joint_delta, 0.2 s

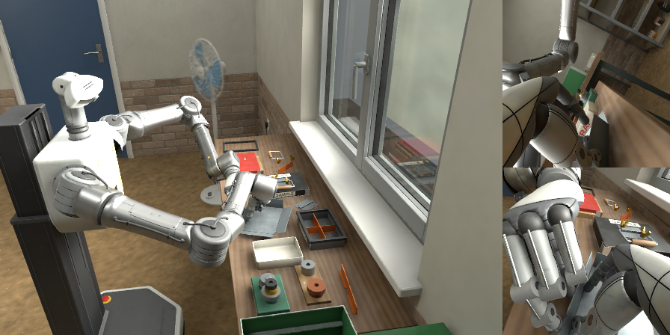R joints 66 36 -65 98 91 -54 7, 587 53 19, -34 13 -93, 38 92 -1, 23, tips 14 23 134, 16 79 135, 7 47 80, -11 43 71. L joints 71 63 -101 117 36 15 3, 552 40 47, 35 -55 -76, 29 83 -47, 24, tips 14 -22 134, 16 -79 136, 7 -47 80, -11 -44 72. Torso joints 544. Base. Camera 471 -1196 837, 9 89 -44, 99 -12 -4

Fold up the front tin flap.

R491500497506495509504501t500499500i501499500m500500500r500500500 L518490490481497514506501t500501501i500500500m500500500r500500499 B500500500
